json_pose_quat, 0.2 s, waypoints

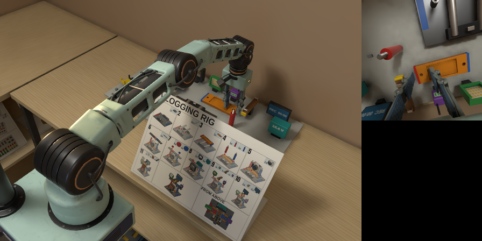R 761 -8 46, 11 0 -99, -3 100 0, 44. Base. Camera -199 -425 912, 60 41 -69, 61 -79 5
{"arm": {"position": [0.761, -0.008, 0.046], "rotation": [0.053, -0.013, 0.999, -0.001], "gripper": 0.044}, "base": [0.000, 0.000, 0.000]}

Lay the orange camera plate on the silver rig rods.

{"arm": {"position": [0.761, -0.008, 0.038]}}
